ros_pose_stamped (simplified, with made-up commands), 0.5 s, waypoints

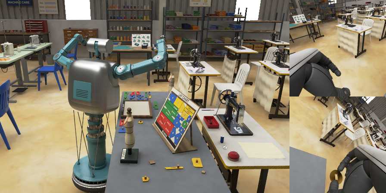R 543 -406 363, 0 -5 -100, 100 -1 0, 15, tips 17 26 107, 17 66 108, 7 45 65. L 498 347 410, 11 -56 -82, -98 -20 0, 19, tips 15 -23 124, 16 -71 125, 7 -43 74. Base. Camera -1616 -1302 854, 84 43 -33, 46 -89 1
right_pose: {position: {x: 0.5430, y: -0.4063, z: 0.3632}, orientation: {x: 0.710, y: 0.703, z: -0.017, w: 0.019}}
right_gripper: {position: 0.0147}
right_thumb: {thumb_x: 0.0171, thumb_y: 0.0256, thumb_z: 0.1066}
right_index: {index_x: 0.0173, index_y: 0.0659, index_z: 0.1078}
right_middle: {middle_x: 0.0065, middle_y: 0.0449, middle_z: 0.0646}
left_pose: {position: {x: 0.4976, y: 0.3472, z: 0.4101}, orientation: {x: 0.739, y: -0.605, z: 0.229, w: 0.191}}
left_gripper: {position: 0.0191}
left_thumb: {thumb_x: 0.0153, thumb_y: -0.0229, thumb_z: 0.1242}
left_index: {index_x: 0.0156, index_y: -0.0708, index_z: 0.1251}
left_middle: {middle_x: 0.0067, middle_y: -0.0431, middle_z: 0.0739}
base: {forward: 0.0000, left: 0.0000, turn_left: 0.000}

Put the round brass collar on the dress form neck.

right_pose: {position: {x: 0.5217, y: -0.5136, z: 0.3319}, orientation: {x: 0.720, y: 0.694, z: -0.004, w: 0.002}}
right_gripper: {position: 0.0109}
right_thumb: {thumb_x: 0.0169, thumb_y: 0.0275, thumb_z: 0.1059}
right_index: {index_x: 0.0183, index_y: 0.0620, index_z: 0.1066}
right_middle: {middle_x: 0.0065, middle_y: 0.0449, middle_z: 0.0645}
left_pose: {position: {x: 0.4978, y: 0.3472, z: 0.4099}, orientation: {x: 0.739, y: -0.605, z: 0.229, w: 0.190}}
left_gripper: {position: 0.0193}
left_thumb: {thumb_x: 0.0155, thumb_y: -0.0230, thumb_z: 0.1242}
left_index: {index_x: 0.0156, index_y: -0.0703, index_z: 0.1251}
left_middle: {middle_x: 0.0066, middle_y: -0.0432, middle_z: 0.0741}
